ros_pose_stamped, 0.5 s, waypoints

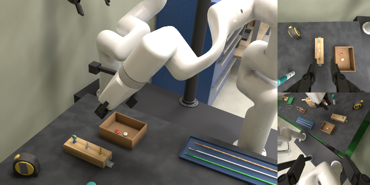R 226 -268 369, 25 59 -77, 54 -75 -39, 89. L 476 -25 195, 3 -53 -85, -100 -6 0, 34. Camera 1057 433 740, -71 -43 -55, -54 84 4
right_pose: {position: {x: 0.2262, y: -0.2676, z: 0.3686}, orientation: {x: -0.911, y: -0.236, z: -0.208, w: 0.267}}
right_gripper: {position: 0.0890}
left_pose: {position: {x: 0.4756, y: -0.0254, z: 0.1950}, orientation: {x: 0.700, y: -0.659, z: 0.199, w: 0.189}}
left_gripper: {position: 0.0340}

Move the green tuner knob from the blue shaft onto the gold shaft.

right_pose: {position: {x: 0.2261, y: -0.2675, z: 0.3686}, orientation: {x: -0.911, y: -0.236, z: -0.208, w: 0.268}}
left_pose: {position: {x: 0.5074, y: -0.1044, z: 0.0986}, orientation: {x: 0.693, y: -0.654, z: 0.222, w: 0.208}}
